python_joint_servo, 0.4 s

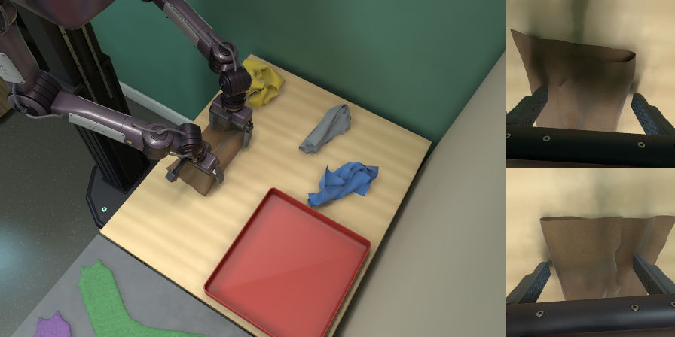R joints -5 1 -19 79 -25 -69 -47, 369 -47 825, 0 18 -98, -100 0 0, 107. L joints -10 -2 -10 84 -21 -71 -61, 367 91 830, 0 -17 -98, 100 0 1, 107. Torso joints 947. Base. Camera 799 -510 1957, -24 42 -88, 85 53 2
right.servo_j([-0.092, 0.017, -0.328, 1.386, -0.438, -1.200, -0.823])
right.gripper.move(0.107)
left.servo_j([-0.178, -0.028, -0.168, 1.471, -0.363, -1.245, -1.069])
left.gripper.move(0.107)
torso.move(0.947)
base.move(0.000, 0.000, 0.000)

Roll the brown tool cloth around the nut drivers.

right.servo_j([-0.082, 0.022, -0.338, 1.354, -0.428, -1.175, -0.826])
right.gripper.move(0.102)
left.servo_j([-0.150, -0.026, -0.174, 1.407, -0.356, -1.222, -1.071])
left.gripper.move(0.103)
